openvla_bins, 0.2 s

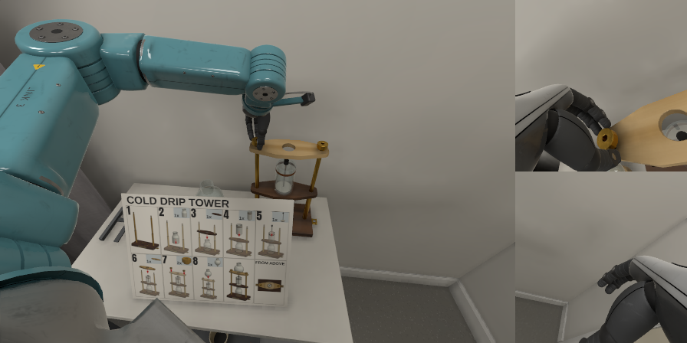R 706 118 250, 0 74 67, 55 -56 62, 86, tips 15 -4 124, 24 97 126, 6 97 125. L -1 -83 559, 1 74 67, 30 64 -71, 30, tips 15 -24 124, 24 -69 125, 6 -70 125. Base. Head 33 42. Camera 652, 0 -74 -67

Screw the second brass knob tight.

128 128 128 128 128 128 229 128 128 128 128 128 128 128 128 128 128 128 128 128 64 71 74 129 126 129 128 128 128 128 129 128 128 128 128 128 128
